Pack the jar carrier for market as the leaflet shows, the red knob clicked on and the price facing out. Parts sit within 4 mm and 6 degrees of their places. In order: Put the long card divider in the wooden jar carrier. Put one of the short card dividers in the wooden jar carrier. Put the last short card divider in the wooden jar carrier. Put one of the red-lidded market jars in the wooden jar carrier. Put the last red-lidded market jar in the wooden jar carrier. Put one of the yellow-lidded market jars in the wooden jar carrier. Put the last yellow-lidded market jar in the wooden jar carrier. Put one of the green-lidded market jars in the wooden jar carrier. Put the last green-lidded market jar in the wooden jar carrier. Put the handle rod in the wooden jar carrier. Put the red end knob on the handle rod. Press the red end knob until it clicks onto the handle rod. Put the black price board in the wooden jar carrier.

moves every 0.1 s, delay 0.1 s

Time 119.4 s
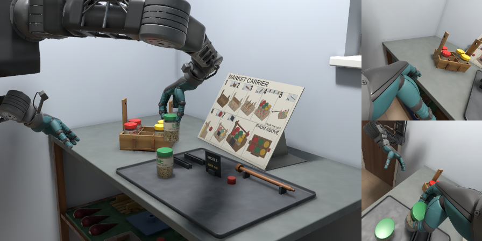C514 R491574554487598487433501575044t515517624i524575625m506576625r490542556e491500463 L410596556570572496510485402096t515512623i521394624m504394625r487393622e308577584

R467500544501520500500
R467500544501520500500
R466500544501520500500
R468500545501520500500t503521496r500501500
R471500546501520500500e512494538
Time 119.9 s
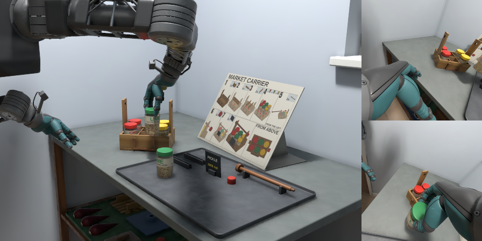C514 R474574576483598493462501593044t515517624i524575625m506576625r490542556e495500472 L410596556570572496510485402096t515512623i521394624m504394625r487393622e308577584

R481500548501520500500e510492544
R493501550500520499500e509496547 Le499500500
R501508544500518499500e505504541
R503517532500513500500e503506532
R503517517501508500500
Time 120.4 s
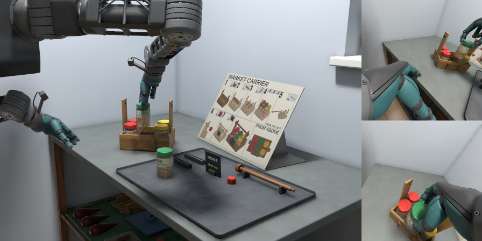C514 R466575599483598498495501600044t516517625i524575625m506576625r490543556e500498493 L411596556570572496510485402096t515512623i521394624m504394625r487393622e308577584

R502509507
hold
hold
hold
R502501500
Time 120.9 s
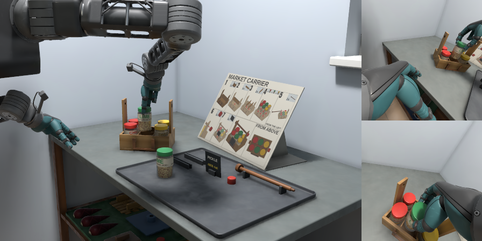C514 R466580604482598500502500600044t516516625i524575625m506576625r490543556e500500498 L410596556570572496510485402096t515512623i521394624m504394625r487393622e308577584

R504502500500500499500
R504503500500501498500
R503504500
R501505500
R500505500
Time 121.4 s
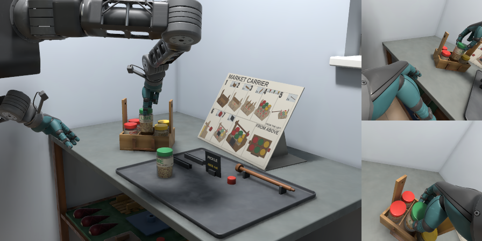C514 R468581604484599501503500600044t516516625i524575625m506576625r490543556e500500498 L410596556570572496510485402096t515512623i521394624m504394625r487393622e308577584

R500505500
R500505500
R501505500
R500505500
R500505500
